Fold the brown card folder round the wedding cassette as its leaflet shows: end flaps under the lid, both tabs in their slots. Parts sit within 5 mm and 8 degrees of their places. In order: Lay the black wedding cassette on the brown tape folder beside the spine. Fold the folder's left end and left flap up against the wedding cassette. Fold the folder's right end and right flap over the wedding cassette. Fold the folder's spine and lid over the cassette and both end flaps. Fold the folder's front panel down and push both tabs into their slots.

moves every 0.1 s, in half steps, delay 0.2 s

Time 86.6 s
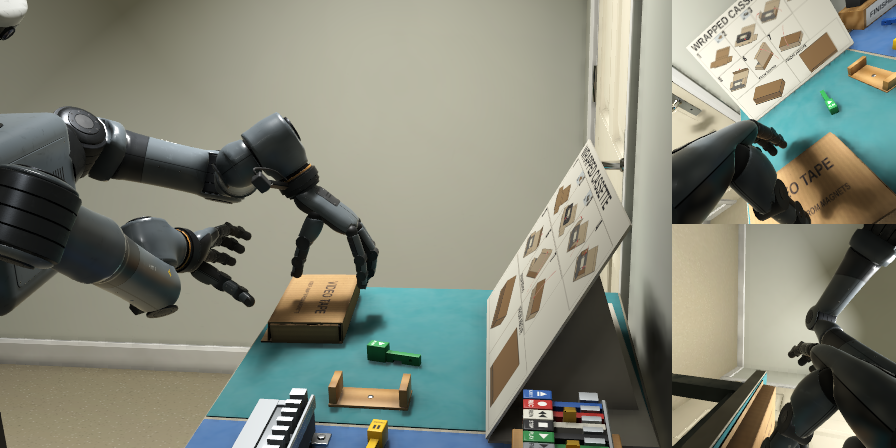C517 R461617580577558525479485597096t517468610i531625611m506626612r480626608e421556467 L493615578490600500402491520087t517505624i528402625m506401625r483401621e444597661

R527456417503516510500 L490454599487528462500
R527462423503516510500 L491460588490526466500e371458597
R527464429503514510500 L493464580490524467500e371446578
R523470439500512508500 L494468569489522472500e385456554
R520476450500510506500 L496474557491518478500e411484529
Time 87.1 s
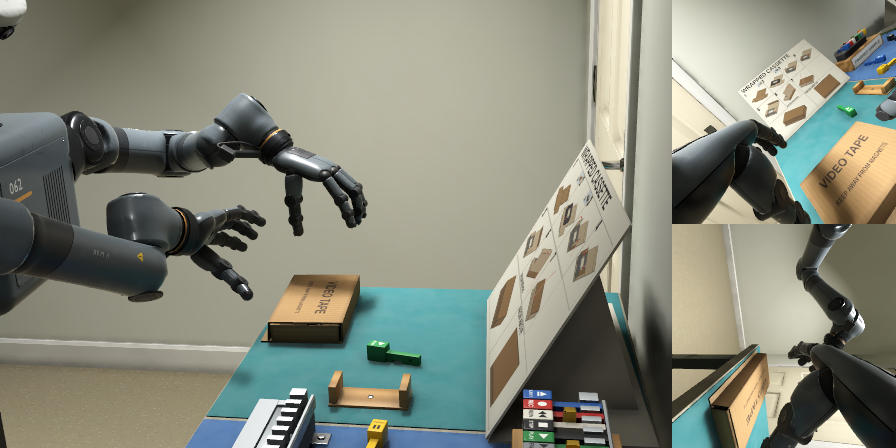C517 R467605558575564517494481598096t517468610i531625611m506626612r480626608e396549453 L491603603523596486413527542087t517505624i528402625m506401625r483401621e414591691

R513486467501508504500 L499482540495510485500e443504513
R507494483 L501492518498504492500e476504503
R503500495
hold
hold
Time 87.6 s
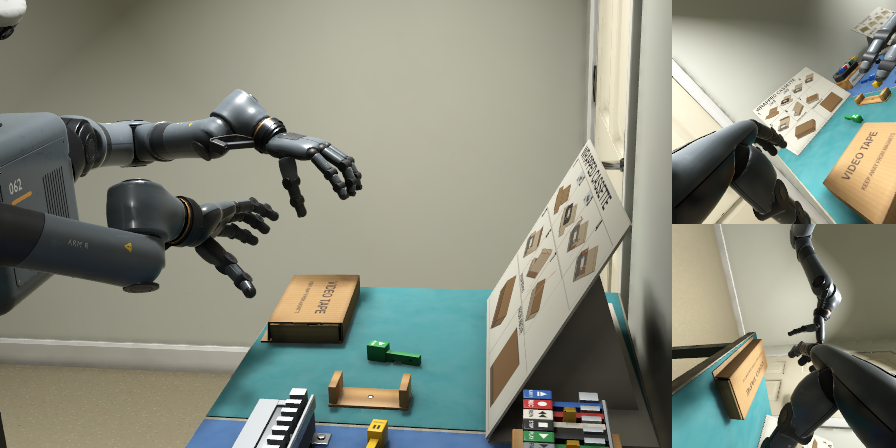C517 R470600548573567513501480598096t517468610i531625611m506626612r480626608e386546451 L491598613536590477424543549087t517505624i528402625m506401625r483401621e394586699

hold
hold
hold
hold
hold
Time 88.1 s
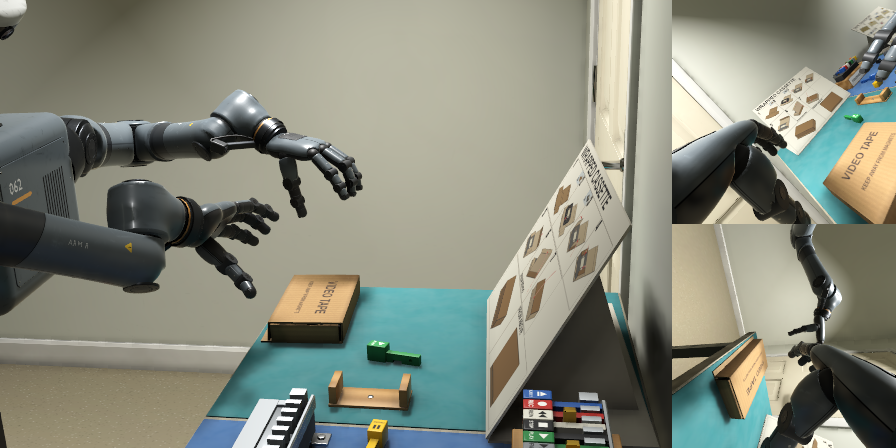C517 R470600548573567512501480598096t517468610i531625611m506626612r480626608e386546451 L491598613536591477424542549087t517505624i528402625m506401625r483401621e394586699

hold
hold
hold
